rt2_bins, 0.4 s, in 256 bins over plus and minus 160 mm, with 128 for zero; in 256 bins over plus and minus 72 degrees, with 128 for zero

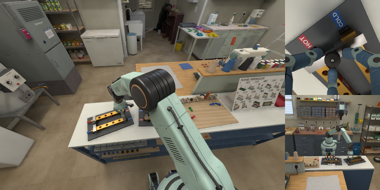R 478 318 71, 0 0 -100, -67 74 0, 37, tips 0 -27 146, 23 13 146, -23 13 146. Base. Head -6 47. Camera 51 202 715, 68 -7 -73, -11 -99 0

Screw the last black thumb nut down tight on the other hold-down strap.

0 128 128 128 128 128 132 188 128 128 128 128 128 128 128 128 128 128 128 128 128 128
